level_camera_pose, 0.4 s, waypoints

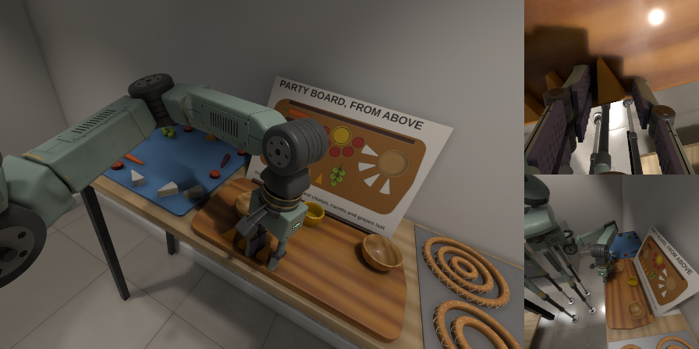R 70 394 283, 0 100 0, 71 0 -71, 38. Base. Camera 435, 10 58 81, 99 -16 0
R517599321500600500571500429038 B500500500

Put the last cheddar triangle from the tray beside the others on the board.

R517592321500600500571500430029
